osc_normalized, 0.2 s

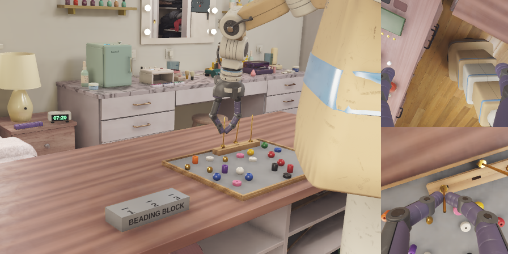R 403 -625 83, 9 -10 -99, -75 -67 0, 0, tips 0 -9 147, 0 7 147. L 454 280 307, 0 0 -100, 0 -100 0, 126, tips 0 75 146, 0 -74 147. Base. Camera 55 604 410, 33 -91 -25, -93 -35 4

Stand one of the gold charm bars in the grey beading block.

[0.001, 0.014, 0.078, 0.000, 0.000, 0.000, 1.00, 0.000, 0.019, -0.011, 0.000, -0.025, -0.011, 0.000, 0.000, 0.000, 0.000, 0.000, 0.000, -1.00, 0.000, 0.000, 0.000, 0.000, 0.000, 0.000, 0.000, 0.000, 0.000]
